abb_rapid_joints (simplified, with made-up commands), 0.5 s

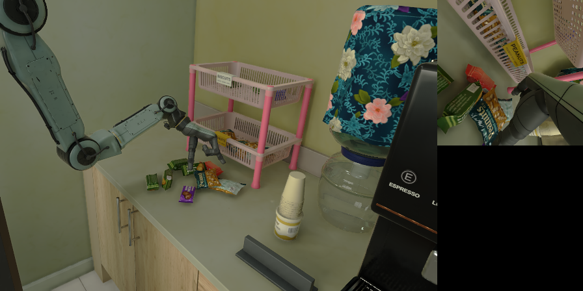R joints 8 11 99 -41 -80 14, 585 -219 86, -21 -46 -86, 83 -56 9, 80, tips 19 -13 147, 20 119 150, 8 53 90, -14 48 80. Torso joints 751. Base. Camera -292 -818 632, 77 49 -40, 56 -82 8
MoveAbsJ [7.6,10.7,99.1,-41.4,-79.7,13.7], v10, fine, tool0;
g_MoveTo 80.1;
Set_thumb [19.3,-13.2,147.4];
Set_index [19.7,119.5,150.1];
Set_middle [8.2,52.6,89.6];
Set_ring [-13.6,48.3,79.8];
Set_torso [751.4];
Set_base [0.0,0.0,0.0];

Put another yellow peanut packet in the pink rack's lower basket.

MoveAbsJ [8.0,9.0,99.0,-40.4,-76.1,13.2], v30, fine, tool0;
g_MoveTo 74.8;
Set_thumb [19.3,-9.2,148.4];
Set_index [19.7,121.5,149.1];
Set_middle [7.4,52.9,89.1];
Set_ring [-13.6,48.3,79.9];
